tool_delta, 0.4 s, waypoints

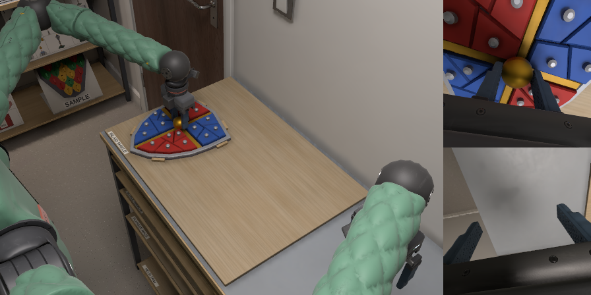R 286 813 522, 0 100 0, -59 0 81, 110. L -143 1032 1173, 0 100 0, 65 0 -76, 42. Base. Camera 1084, -1 70 71, 100 1 0

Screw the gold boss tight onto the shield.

R500500500500500500500 L500499500500500602490 B500500500
